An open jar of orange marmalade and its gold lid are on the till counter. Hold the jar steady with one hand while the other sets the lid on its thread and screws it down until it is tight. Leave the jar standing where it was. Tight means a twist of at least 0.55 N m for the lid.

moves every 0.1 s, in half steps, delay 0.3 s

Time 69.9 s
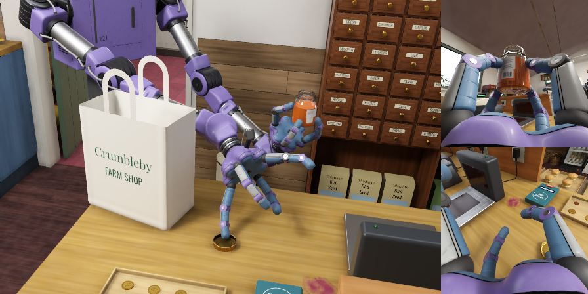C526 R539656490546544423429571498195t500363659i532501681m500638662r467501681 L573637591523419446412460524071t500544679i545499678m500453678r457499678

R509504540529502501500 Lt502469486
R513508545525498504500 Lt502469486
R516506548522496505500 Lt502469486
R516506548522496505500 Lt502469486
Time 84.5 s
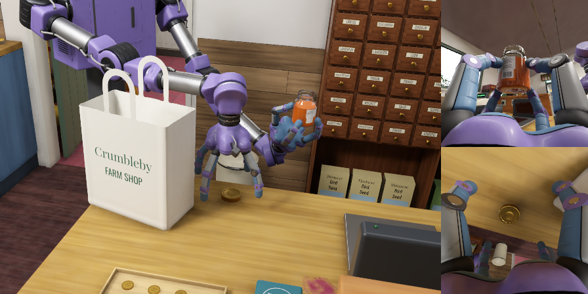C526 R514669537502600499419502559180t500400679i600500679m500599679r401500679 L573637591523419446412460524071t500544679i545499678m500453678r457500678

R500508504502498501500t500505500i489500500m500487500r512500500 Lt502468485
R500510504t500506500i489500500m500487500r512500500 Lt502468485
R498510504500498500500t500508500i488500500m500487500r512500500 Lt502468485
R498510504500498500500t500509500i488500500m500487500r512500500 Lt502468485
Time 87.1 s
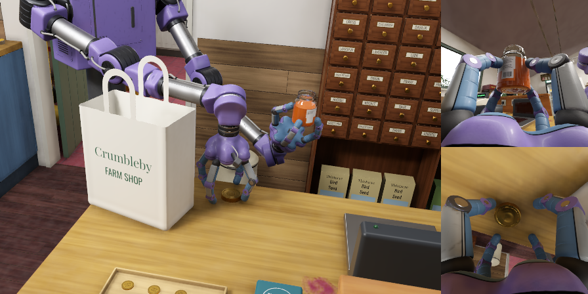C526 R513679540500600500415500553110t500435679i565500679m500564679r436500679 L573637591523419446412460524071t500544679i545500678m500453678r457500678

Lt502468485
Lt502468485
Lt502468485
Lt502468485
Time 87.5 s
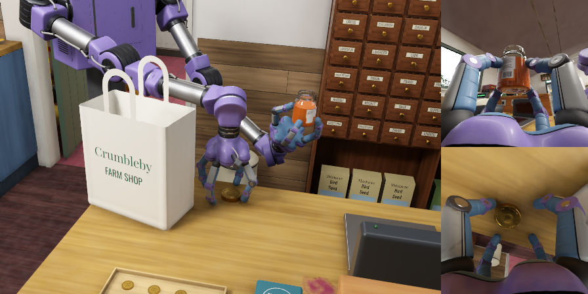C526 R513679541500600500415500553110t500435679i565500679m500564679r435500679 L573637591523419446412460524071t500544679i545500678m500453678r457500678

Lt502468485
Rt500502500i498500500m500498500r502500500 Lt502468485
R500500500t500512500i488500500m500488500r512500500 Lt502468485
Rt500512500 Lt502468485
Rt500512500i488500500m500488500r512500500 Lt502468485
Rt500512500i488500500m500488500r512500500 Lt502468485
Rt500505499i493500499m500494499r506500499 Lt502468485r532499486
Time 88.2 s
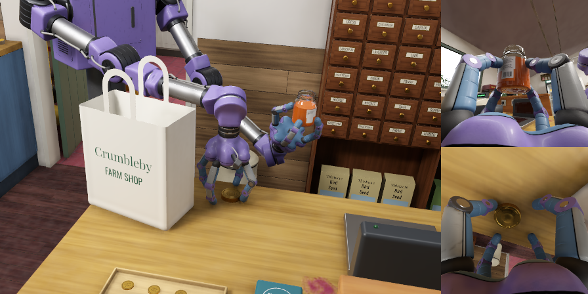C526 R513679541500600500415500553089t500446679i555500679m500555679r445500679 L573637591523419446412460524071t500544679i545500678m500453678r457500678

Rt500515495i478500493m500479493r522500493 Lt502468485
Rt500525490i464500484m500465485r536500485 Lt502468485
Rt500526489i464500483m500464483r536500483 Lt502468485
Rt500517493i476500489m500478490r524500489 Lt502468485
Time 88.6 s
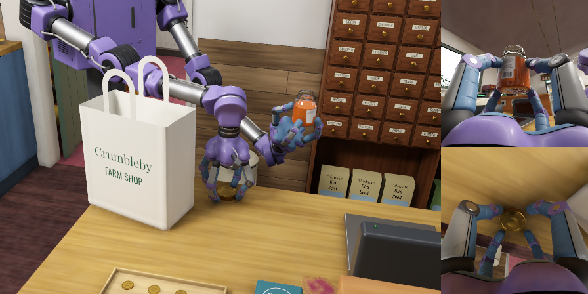C526 R513679541500600500415500553059t500460676i539500676m500539675r461500676 L573637591523419446412460524071t500544679i545500678m500453678r457500678

Rt500511496i485500494m499487496r516499494 Lt502468485
Rt500505499i494500499m499496500r507499499 Lt502468485
Rt500502500i497500500m499499501r503499500 Lt502468485
Rt500501500i499499500m500500501r502499500 Lt502468485
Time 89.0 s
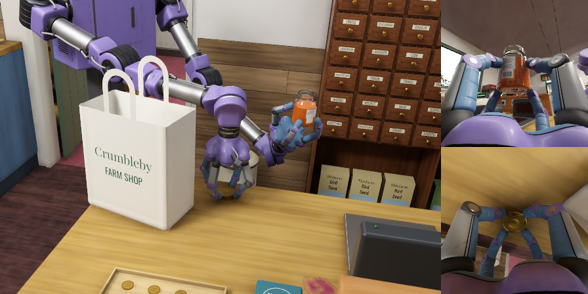C526 R513679541500600500415500553055t500462676i537500675m500536675r463501675 L573637591523419446412460524071t500544679i545500678m500453678r457500678

Rt500499500i501499500m500502500r499499500 Lt502468485
Rt500498500i502499500m500503500 Lt502468485
Rt500507497i490499496m500490496r511499495 Lt502468485
Rt500518492i475500488m500475488r526500487 Lt502468485
Rt500525488i465500481m500466482r535500481 Lt502468485
Lt502468485
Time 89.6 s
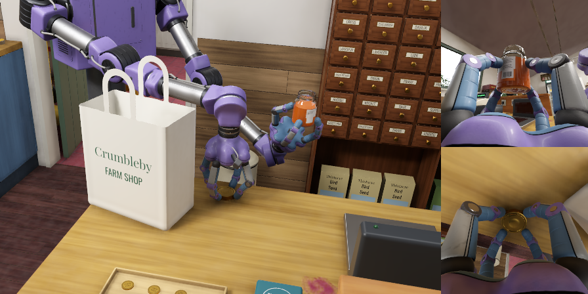C526 R513679541500600500415500553060t500459677i539500676m500539676r460500677 L573637591523419446412460524071t500544679i545500678m500453678r457500678

Rt500524488m500469484 Lt502468485
Rm500470484r532498483 Lt502468485
Lt502468485
Lt502468485
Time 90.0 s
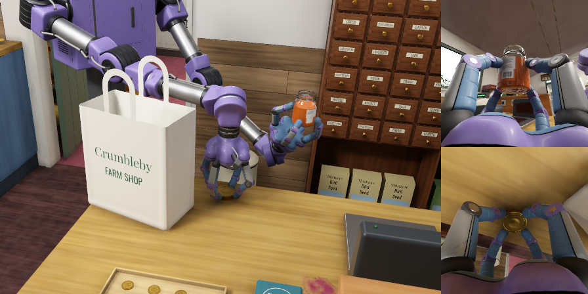C526 R513679541500600500415500553054t500462676i537500675m500535675r463501675 L573637591523419446412460524071t500544679i545500678m500453678r457500678

Rt500522490i470500485m500473486r530498485 Lt502468485
Rt500510496i486500494m500487495r514499494 Lt502468485
Rt500499500i500500501m500500501r500500501 Lt502468485
Rt500497500i502500500m500502500r498500500 Lt502468485
Rt500497500i503500500m500503500r497500500 Lt502468485
Rm500502499 Lt502468485
Rt500499500 Lt502468485
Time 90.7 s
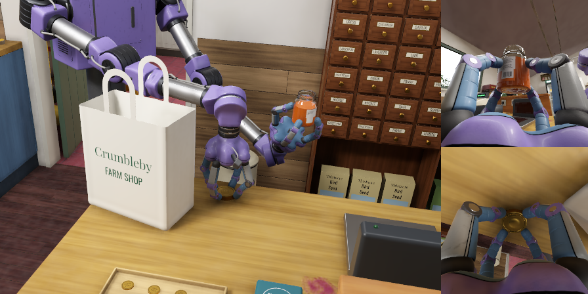C526 R513679541500600500415500553057t500460677i538500676m500537676r462501676 L573637591523419446412460524071t500544679i545500678m500453678r457500678

Rt500499500i502500500m500503500r498500500 Lt502468485
Rt500497501i505500501m500505502r496500501 Lt502468485
Rt500496502i506500502m500507503r494499502 Lt502468485
Rt500496502m500506503 Lt502468485
Rt500497501i504500502r496499502 Lt502468485
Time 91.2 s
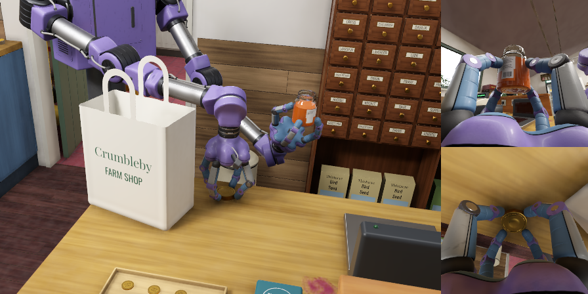C526 R513679541500600500415500553064t500457677i542500676m500541676r458501676 L573637591523419446412460524071t500544679i545500678m500453678r457500678

Lt502468485
Rt500502500i500500501m500498500r500500501 Lt502468485m501540482
Rt500511500i489500500m500489500r511500500 Lt502468485
Ri488500500m500489500 Lt502468485
R500502500t500511500i488500500m500488500r512500500 Lt502468485
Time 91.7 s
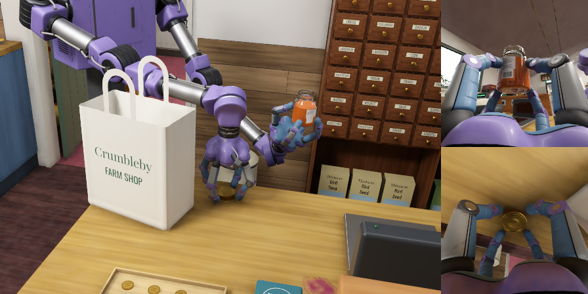C526 R513679541500600500415500553072t500454679i547500679m500546679r453500679 L573637591523419446412460524071t500544679i545500678m500453678r457500678

Rt500502500i488500500m500499500r512500500 Lt502468485
Rt500508497i489500495m500487495r511500496 Lt502468485
Rt500519490i473500485m500471485r527500485 Lt502468485
Rt500529484i459500473m500457474r541500474 Lt502468485
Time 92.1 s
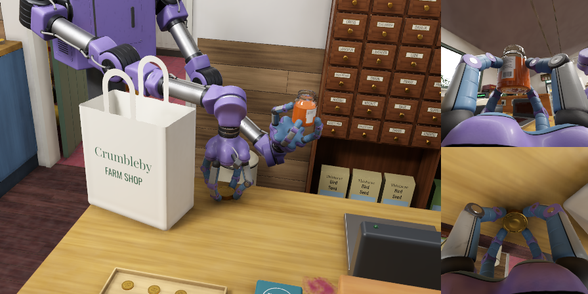C526 R513679540500600500415500553058t500462680i538500681m500540680r462500681 L573637591523419446412460524071t500544679i545500678m500453678r457500678

Rt500530484i458500474m500457474r541500474 Lt502468485
Rt500529484 Lt502468485
Lt502468485
Rm499458475r540499476 Lt502468485
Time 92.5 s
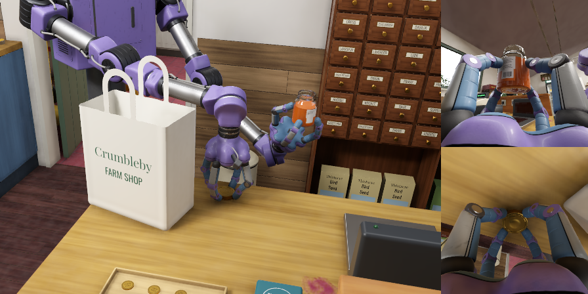C526 R513679541500600500415500553053t500464678i537500678m501537678r464500678 L573637591523419446412460524071t500544679i545500678m500453678r457500678

Rt500528485 Lt502468485
Lt502468485
Lt502468485
Lt502468485
Lt502468485
Lt502468485
Lt502468485
Lt502468485
R500496500 Lt502468485
R499488502 Lt502468485
R499472502501498498500 L496498495t502468485
R498456504501494498500 L489498490500502500500t502468485
R498434504502488501500 L478498482500504500500t502468485
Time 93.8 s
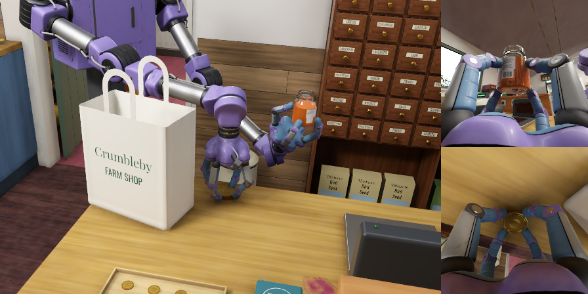C526 R513679541500600500415500553053t500464678i537500678m501537678r464500678 L573637591523419446412460524071t500544679i545500678m500453678r457500678

R497416505502480501500 L466496474500506500500t502468485
R497400505503474499500 L456496464500510500500t502468485
R495396506503470499500i459501475m498458475 L450496457500512500500t502468485
R497392505503468499500 L447498455498510499500t502468485
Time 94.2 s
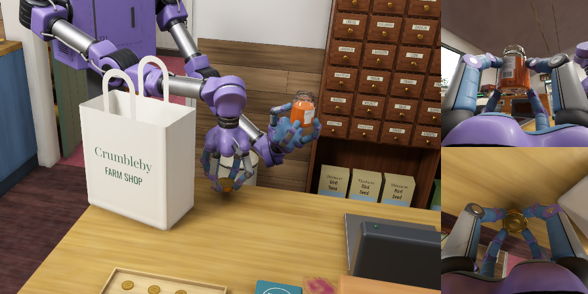C526 R513668541500600501412500547053t500464678i537500678m501537678r464500678 L569637588522419446412459526071t500544679i545500678m500453678r457500678

R498392508504468502500 L444498456498510499500t502468485
R499390506504468502500 L443498458500512500500t502468485
R499390506504468500500 L442498459500512500500t502468485
R498392508503468499500 L441498461501512498500t502468485
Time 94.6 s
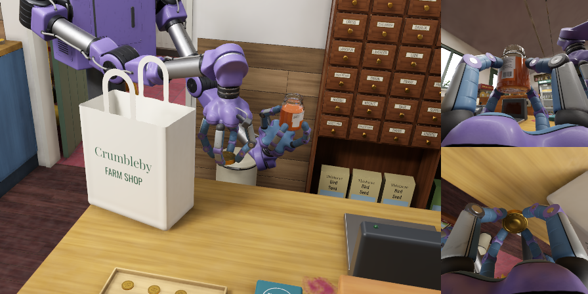C526 R512645543502600502404501527053t500464678i536500678m500537678r464500678 L558637579517418445414460533071t500544679i545500678m500453678r457500678

R498398508503470499500 L439496460501512498500t502468485
R504412513503474499500 L439498465500510500500t502468485
R512430517503478499500 L437498466500510500500t502468485
R519452525502482501500 L438496468500512500500t502468485
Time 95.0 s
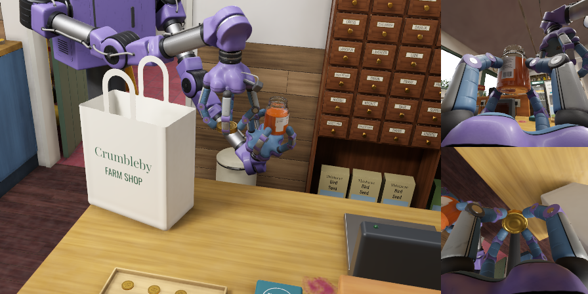C526 R512622544501600504400501503053t500464678i536500678m500537678r464500678 L545637570512419443418460540071t500544679i545500678m500453678r457500678

R524468532502488501500 L437496470500512500500t502468485
R526486533501492498500 L441498475501510498500t502468485
R526498529501494498500 L447498477501508498500t502468485
R521510524 L462498483498508499500t502468485
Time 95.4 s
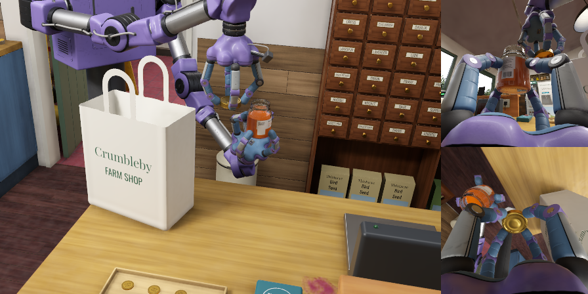C526 R515609549500600506401501487053t500464678i536500678m500537678r464500678 L532637563508419443421459546071t500544679i545500678m500453678r457500678

R517516520 L474498489t502468485
R512522511 L488498494500502500500t502468485
R506520505 Lt502468485
R501514503 Lt502468485
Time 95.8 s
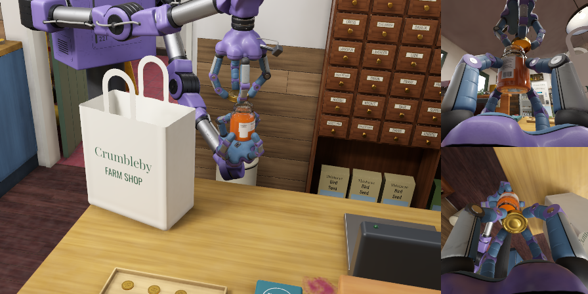C526 R519609555501600506401502484053t500464678i536500678m500537678r464500678 L521637559504418442424460551071t500544679i545500678m500453678r457500678

R500510500 Lt502468485
R500504500 Lt502468485
R500502500500498500500 Lt502468485
Lt502468485
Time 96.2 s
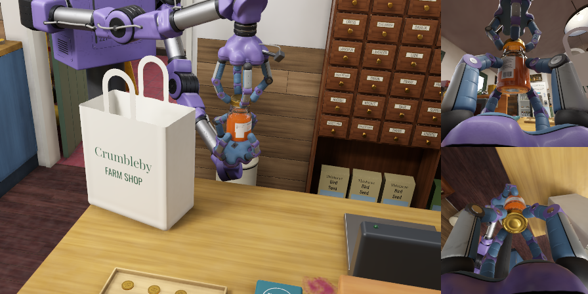C526 R521613556501600506401502484053t500464678i536500678m500537678r464500678 L520637558504419442424460551071t500544679i545500678m500453678r457500678

Lt502468485
Lt502468485
Lt502468485
Lt502468485
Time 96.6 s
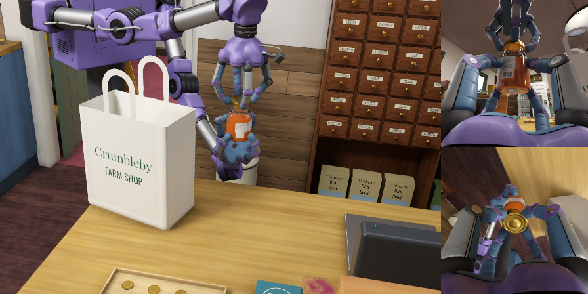C526 R521613556501600506401502483053t500464678i536500678m500537678r464500678 L520637558504419442424460551071t500544679i545500678m500453678r457500678

Lt502468485
Lt502468485
Lt502468485
Lt502468485
Lt502468485
R499500502498500499500 Lt502468485
R499500502496500500500 Lt502468485
R500502504494500499500 L500498500t502468485
R499506502 Lt502468485
R499510502 Lt502468485
R500510500 Lt502468485
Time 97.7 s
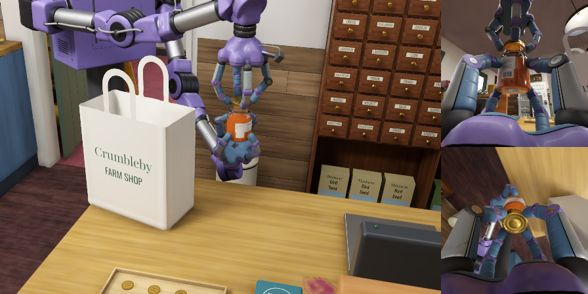C526 R521613556501600503401502483053t500464678i536500678m500537678r464500678 L520637558504419442424460551071t500544679i545500678m500453678r457500678

R499510502 Lt502468485
R499508502 Lt502468485
R500508500i459501475r541500475 Lt502468485
R500510500 Lt502468485
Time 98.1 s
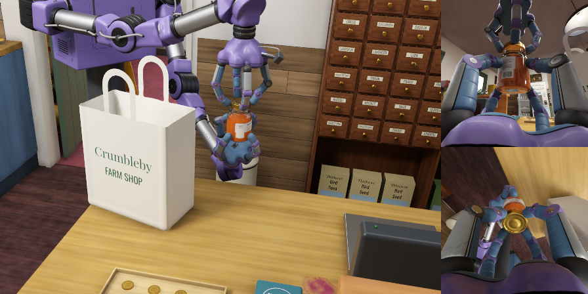C526 R521615556501600503401502483053t500464678i536500678m500537678r464500678 L520637558504419442424460551071t500544679i545500678m500453678r457500678

R500512500 Lt502468485
R500512500 Lt502468485
R499514502 Lt502469485
Lt502469485
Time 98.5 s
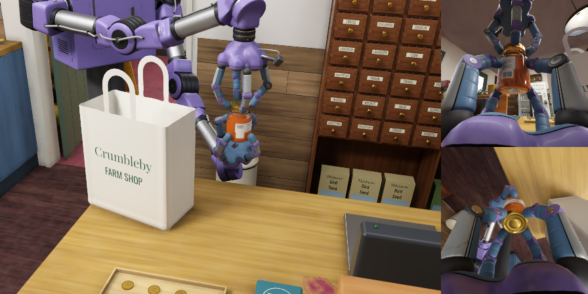C526 R521617556502600503401502483053t500465678i536501678m500538678r464500678 L520637558505419442424459551071t500544679i545499678m500453678r457500678

R500498500 L500496500500500500500t502469485
Lt502469485
Lt502468485
Lt502468485
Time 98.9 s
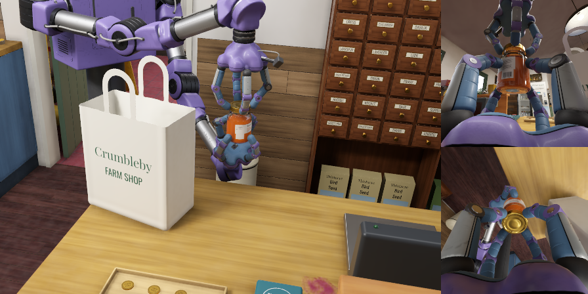C526 R521617557501600503401502483053t500465678i536501678m500537678r464500678 L520638559505419442424459551071t500544679i545499678m500453678r457500678

Lt502469485
Lt502469485
R498502499497514501500 Lt502469485
R498502499497536501500 Lt502468485
R498502499499556502500 Lt502468485
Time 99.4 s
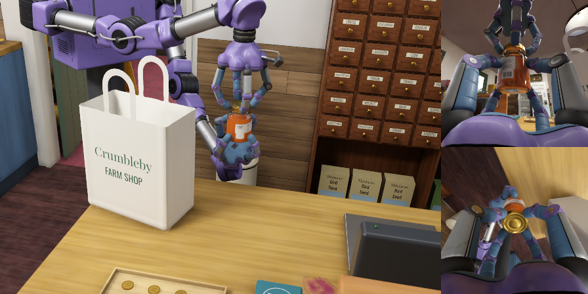C526 R521617557501600503401502483053t500465678i536501678m500537678r464500678 L520638558505419442424459551071t500544679i545499678m500453678r457500678

R499502497501572503500 Lt502468485
R499500497501582503500 Lt502468485
R498500499499584502500 Lt502469485
R500502500499584502500 Lt502468485
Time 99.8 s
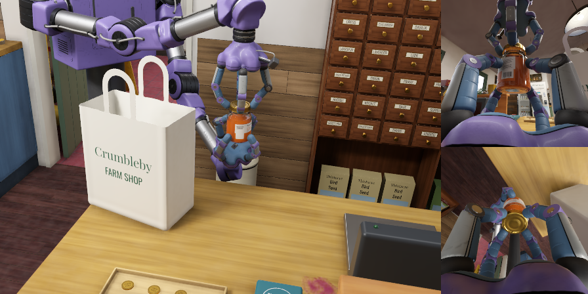C526 R521617556501600503401501514053t500465678i537500678m500537678r464500678 L520638558505419442424459551071t500544679i545499678m500453678r457500678

R500502500501584503500 Lt502468485
R498502499501584503500 Lt502469485
R498500499499584502500 Lt502469485
R500502500499582502500 Lt502468485
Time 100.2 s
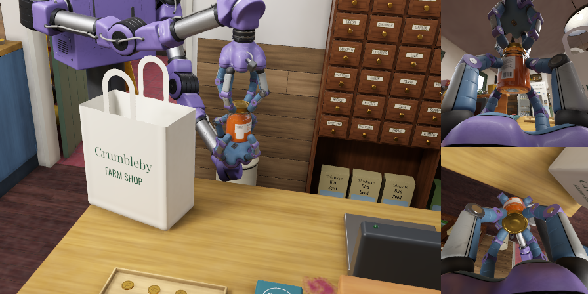C526 R521617556501600503428499569053t500465678i537500678m500537678r464500678 L520638558504419442424459551071t500544679i545499678m500453678r457500678

R500502500501582503500 Lt502468485
R498500499501584503500 Lt502469485
R498500499499584502500 Lt502469485
R500502500499584502500 Lt502468485
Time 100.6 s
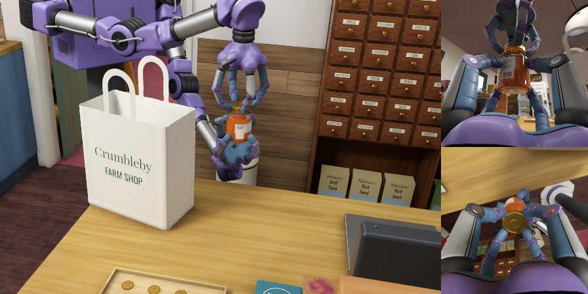C526 R520617556501600503490497599053t500464678i536500678m500537678r464500678 L520638559504419442424459551071t500544679i545499678m500453678r457500678

R500502500501584503500 Lt502469485
R500500500501584503500m498459477 Lt502469485
R500500500499584502500 Lt502469485
R499502502499584502500 Lt502469485
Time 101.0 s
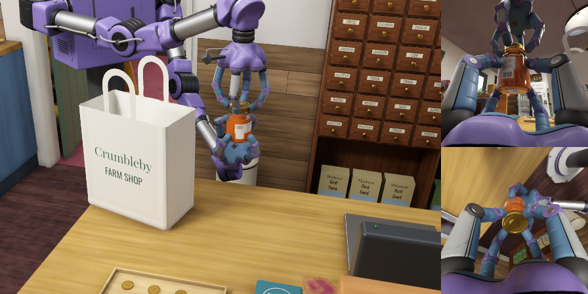C526 R520617556501600503551497586053t500465678i536500678m500537678r464500678 L520638558504419442424459551071t500544679i545499678m500453678r457500678

R499502502501584503500t500527485m498458476r541499475 Lt502469485
R500502500501584503500 Lt502468485
R500500500501582503500 Lt502468485
R499500502501582503500 Lt502469485
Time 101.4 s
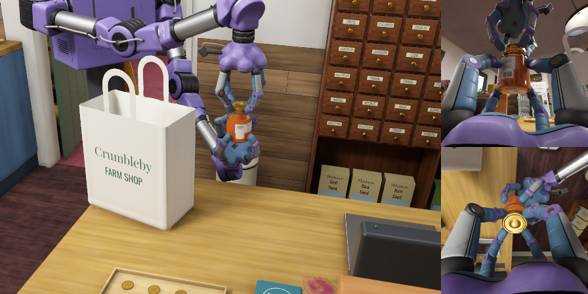C526 R520617556502600503588497547053t500465678i536500678m500537678r464500678 L520638559504419442424459551071t500544679i545499678m500453678r457500678

R500500500499584502500 Lt502469485
R500502500499584502500 Lt502468485
R500502500502584501500 Lt502469485
R500502500502584501500 Lt502469485
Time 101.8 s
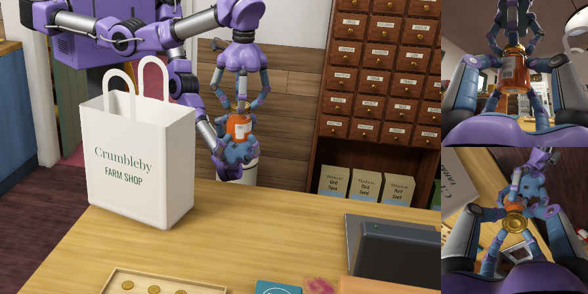C526 R520617557501600503599499487053t500465678i536500678m500537678r464500678 L520638559504419442424459551071t500544679i545499678m500453678r457500678

R500502500499584502500 Lt502469485
R502500501499582502500 Lt502469485
R502500501499578502500 Lt502469485
R501502498500572500500 Lt502469485
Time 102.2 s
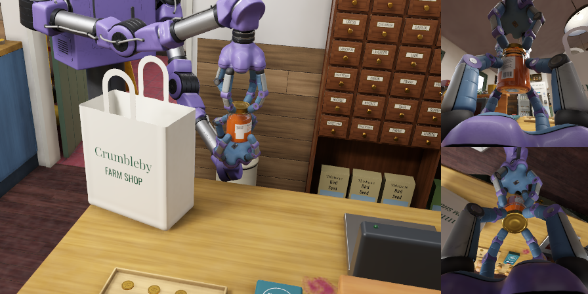C526 R520618557501600503572501431053t500465677i536500678m500537678r464500678 L520638558504419442424459551071t500544679i545499678m500453678r457500678

R501502498500568500500 Lt502469485r532498486
R501502498499566502500 Lt502469485
R500500500499562502500t500527486i458504474 Lt502469486m503540482r532497486
R500500500500554500500 Lt502469485i452510470
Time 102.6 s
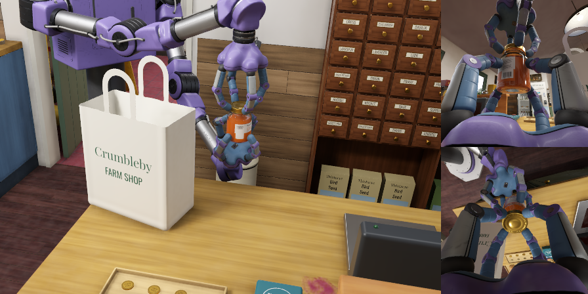C526 R520618557501600503518503402053t500465677i537499678m502537678r464502678 L520638558504419442425459552071t500544679i545499678m499453678r457500678

R501500498500546500500i458507474m491458476r539493476 Lt502468485i450511467m505540482r533495486
R503500499500534500500i457510474m487458476r537489477 Lt502467484i450513466m507540482
R500500500500490500500i456513474m484458476r536487478 L500498500500500500500t502467484i452514467r534492485
Rt501526486i456515473m482458475r536485478 Lt502468484i453516468m511541481
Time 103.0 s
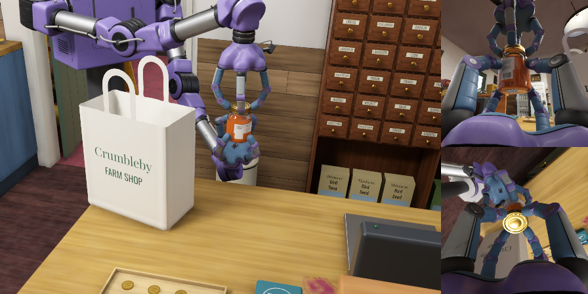C526 R520618557501600503480503402052t500465677i539494678m509537678r467507676 L520637558504419442426459553071t500543678i543496678m495453679r455503678

Lt502470486i455515471r534492485
R501498503498508499500 L501498498499490497500t502470487r534492486
Rt501527486i456512472m487458475 L501498498499488497500t502470487i455516471r534491486
R500500500500506500500t501517493i471508486m496473488r525493488 Lt502470486i454516470
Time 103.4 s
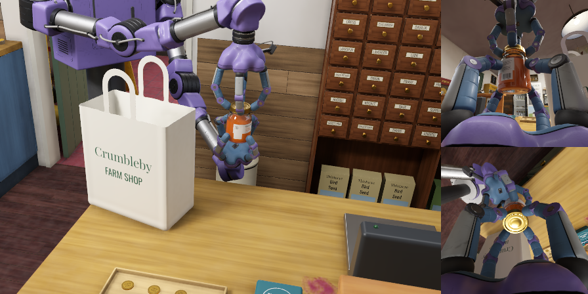C526 R520618557501600503488504401053t500465677i538497678m505537678r466504677 L520637559502419442428458555071t500543678i543496678m496453679r455502678

Rt500503499i495502499m498495499r505498499 Lt502470486m510542480r534490485
R501498498t500498500i501500500m499501500r499499500 Lt502470486i455516471m510542480
Rt500496500i503501500m497503500r496498500 Lt502470486
R500500500500502500500t500492500i507503500m496508500r491497500 Lt502470486r532493486
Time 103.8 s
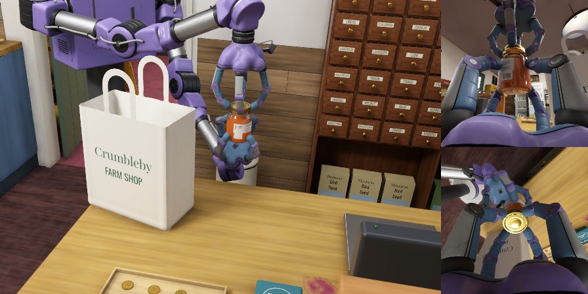C526 R520618557502600503488503401054t500464678i539496679m508538678r466505677 L520637559503418442426459554071t500543678i544497678m497453679r455501678

R500504500500494500500t500481500i518505500m495519500r480495500 Lt502470486i453512472m503542481
R500510500503484499500i515504500m496516500r481495501 Lt502469486m499541481r529498487
R500514500506474496500t500490501i510503500m497510500r488497501 L500496500500500500500t502469486i452508472m497541481r529499487
R500516500507468495500i503501500m498503500 Lt502469486r529500487
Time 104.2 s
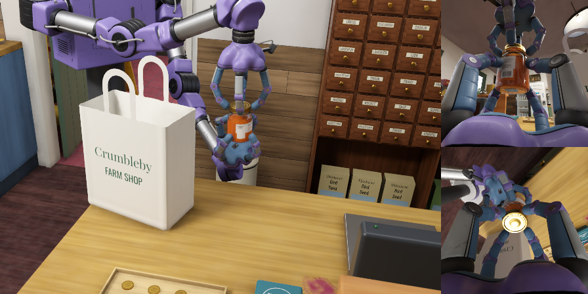C526 R520617557502600503487503401066t500458678i544497679m504543679r459504678 L520638558504419442425459552071t500544678i547502678m506453678r459496677

R500520500508470493500 Lt502469485m497541481
R501524498510478494500m499500500 L500498500500502500500t502469485i452507472
R499526497510486494500 Lt502469485m497541481r529500487
R499522497510494494500 Lt502469485
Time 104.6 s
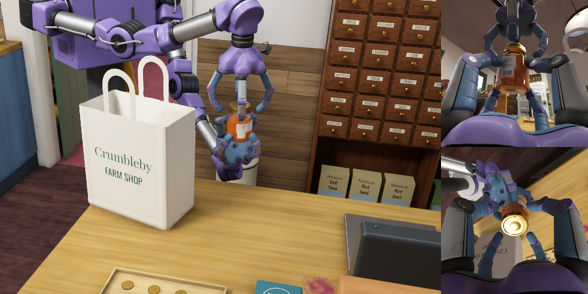C526 R520620557503600508507508401092t500444679i556500679m501556679r444500679 L520637558504419442425459552071t500544679i547502678m505454678r459497677

R500520500509498496500 Lt502469485i452506472
R500518500508500497500 Lt502469485m497540481r529500487
R500512500505500498500 Lt502469485
R501506498504500497500 Lt502469486m497540482
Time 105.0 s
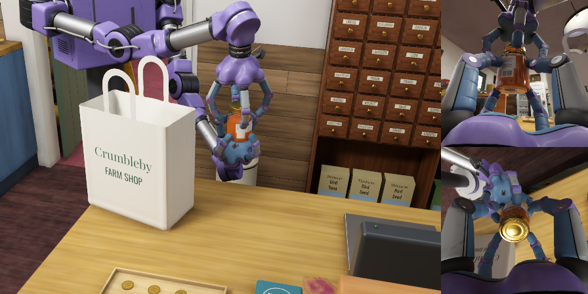C526 R520626557507599516517514402092t500444679i556500679m500556679r444500679 L520637559504419442426459553071t500544679i547502678m504454678r459498677

Lt502468486i453506473r530500487
R498502499 Lt502468486m497540482
Lt502468485i452505472
Lt502468485
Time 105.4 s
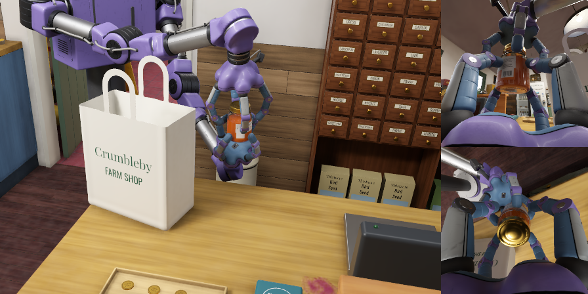C526 R521628557508598519517518403092t500444679i556500679m500556679r444500679 L520637559504419442426459553071t500545679i547502678m503454678r459499677

Rt500510500i490500500m500491500r510500500 Lt502468485r531500486
R500500500t500513500i488500500m500488500r512500500 Lt502468485
Rt500513500i488500500m500488500r512500500 Lt502468485
Rt500513500i488500500m500488500r512500500 Lt502468485
